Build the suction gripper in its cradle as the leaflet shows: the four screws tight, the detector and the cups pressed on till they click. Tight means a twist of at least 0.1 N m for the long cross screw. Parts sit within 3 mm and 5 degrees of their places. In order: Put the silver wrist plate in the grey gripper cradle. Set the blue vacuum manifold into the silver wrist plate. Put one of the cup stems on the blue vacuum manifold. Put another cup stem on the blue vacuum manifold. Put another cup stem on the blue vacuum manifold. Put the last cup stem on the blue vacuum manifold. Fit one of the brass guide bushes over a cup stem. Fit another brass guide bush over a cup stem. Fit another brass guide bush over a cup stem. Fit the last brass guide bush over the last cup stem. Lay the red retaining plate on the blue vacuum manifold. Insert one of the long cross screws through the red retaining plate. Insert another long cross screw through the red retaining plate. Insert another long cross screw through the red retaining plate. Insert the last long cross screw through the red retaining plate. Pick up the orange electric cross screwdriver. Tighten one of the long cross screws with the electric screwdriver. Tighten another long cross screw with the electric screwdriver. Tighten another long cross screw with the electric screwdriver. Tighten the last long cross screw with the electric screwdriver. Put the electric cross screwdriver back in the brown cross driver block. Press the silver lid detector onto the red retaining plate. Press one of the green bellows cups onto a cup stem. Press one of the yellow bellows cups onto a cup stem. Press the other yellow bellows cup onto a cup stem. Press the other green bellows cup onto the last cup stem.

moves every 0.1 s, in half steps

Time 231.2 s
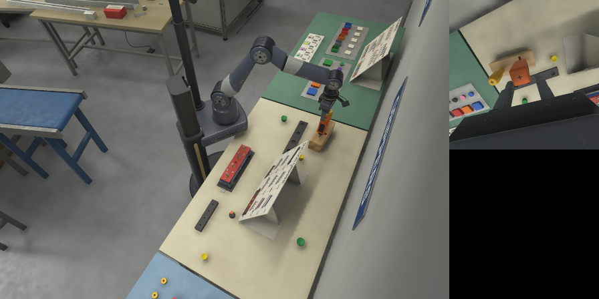C553 R599775495501600500442500419042e523692523

R427474444500498500500
R418486437
R416494433
R416500433
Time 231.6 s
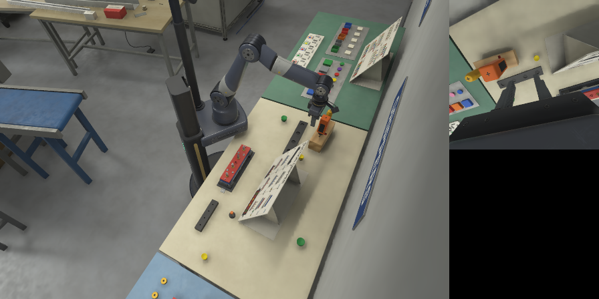C553 R583772482502600500443501418041e512686520

R416504435500498502500
R416508433
R416510433
R416512435498498500500
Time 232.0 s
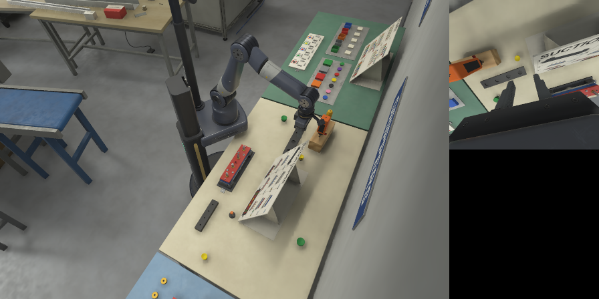C553 R565774468501600500444501417041e503684517

R418512435
R418514435
R416516435500498502500
R418518437
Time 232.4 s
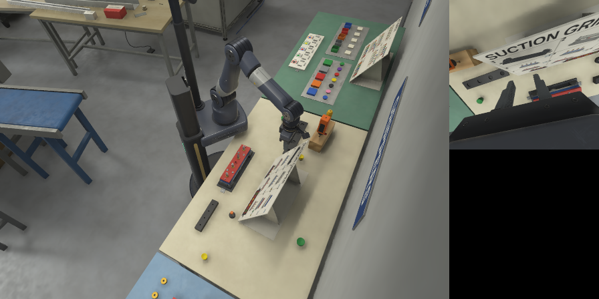C553 R547777453501600500445501417041e498683512

R420520437
R418522435498498500500
R418524435
R420524437
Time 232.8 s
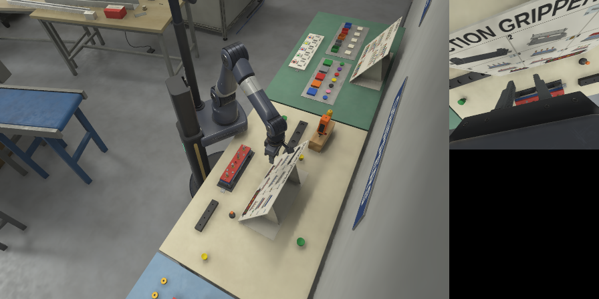C553 R529782439501600500446500416041e493685505

R422526436
R420530437500498502500
R418530437
R421532439
